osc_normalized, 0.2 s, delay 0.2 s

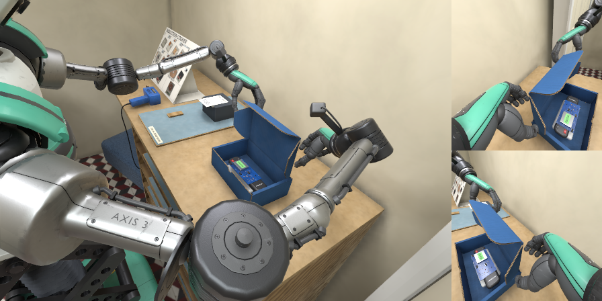R 622 -254 981, -16 43 -89, 87 48 7, 55, tips 15 12 124, 21 82 125, 4 82 125, -12 83 121, -27 84 109. L 639 8 984, -22 -40 -89, -79 61 -8, 55, tips 15 -12 124, 21 -81 125, 4 -82 125, -12 -83 121, -27 -85 109. Base. Camera 148 -528 1366, 49 62 -61, 82 -57 7

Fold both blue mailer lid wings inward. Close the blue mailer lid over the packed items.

[-0.030, 0.066, 0.003, -0.013, 0.000, -0.152, -0.13, 0.000, 0.000, 0.000, 0.000, 0.000, 0.000, 0.000, 0.000, 0.000, 0.000, 0.000, 0.000, 0.000, 0.000, 0.000, -0.021, -0.036, -0.019, 0.005, 0.006, 0.140, -0.14, 0.000, 0.000, 0.000, 0.000, 0.000, 0.000, 0.000, 0.000, 0.000, 0.000, 0.000, 0.000, 0.000, 0.000, 0.000, 0.000, 0.000, 0.000]
